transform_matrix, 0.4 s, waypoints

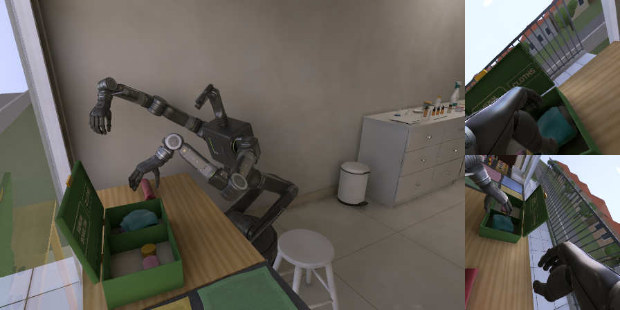R 694 -132 1074, 0 0 -100, 68 74 0, 28, tips 15 26 124, 21 68 126, 4 68 125, -13 69 122, -28 71 109. L 653 208 904, 16 -4 -99, -96 24 -16, 74, tips 15 -2 124, 21 -91 125, 4 -91 125, -12 -91 121, -27 -91 108. Base. Camera 978 1249 1419, -56 -75 -35, -80 60 -1
right matrix: -0.736 0.677 -0.003 0.694 0.677 0.736 0.000 -0.132 0.002 -0.002 -1.000 1.074; gripper: 0.028; thumb: 0.015 0.026 0.124; index: 0.021 0.068 0.126; middle: 0.004 0.068 0.125; ring: -0.013 0.069 0.122; little: -0.028 0.071 0.109
left matrix: -0.243 -0.958 0.155 0.653 -0.970 0.240 -0.036 0.208 -0.003 -0.159 -0.987 0.904; gripper: 0.074; thumb: 0.015 -0.002 0.124; index: 0.021 -0.091 0.125; middle: 0.004 -0.091 0.125; ring: -0.012 -0.091 0.121; little: -0.027 -0.091 0.108
base: 0.000 0.000 0.000

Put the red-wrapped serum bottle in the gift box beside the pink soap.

right matrix: -0.736 0.677 -0.003 0.694 0.677 0.736 0.000 -0.133 0.002 -0.002 -1.000 1.074; thumb: 0.015 0.025 0.124
left matrix: -0.239 -0.947 0.213 0.598 -0.971 0.233 -0.053 0.065 0.000 -0.220 -0.976 0.901; thumb: 0.015 -0.003 0.124; index: 0.021 -0.090 0.125; middle: 0.004 -0.092 0.125; little: -0.028 -0.094 0.108
